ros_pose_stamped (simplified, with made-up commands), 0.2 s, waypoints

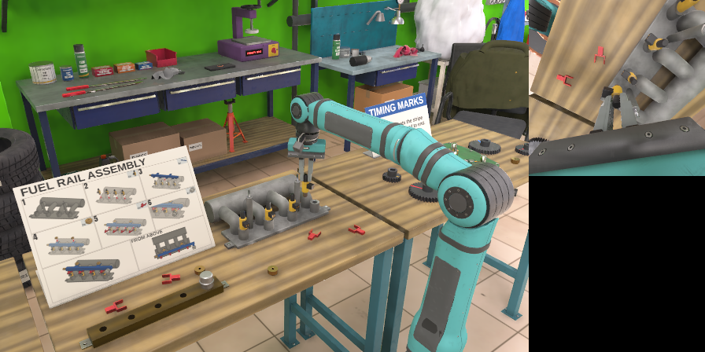R 556 -25 168, 0 1 -100, 74 68 1, 13. Base. Camera -399 882 816, 71 -55 -44, -62 -78 -2
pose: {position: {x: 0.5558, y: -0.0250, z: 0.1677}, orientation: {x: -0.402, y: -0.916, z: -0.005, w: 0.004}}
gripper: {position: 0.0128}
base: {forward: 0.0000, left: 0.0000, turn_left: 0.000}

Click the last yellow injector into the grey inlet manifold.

pose: {position: {x: 0.5702, y: -0.0797, z: 0.1475}, orientation: {x: -0.507, y: -0.862, z: 0.000, w: 0.000}}
gripper: {position: 0.0000}
base: {forward: 0.0001, left: 0.0002, turn_left: 0.000}
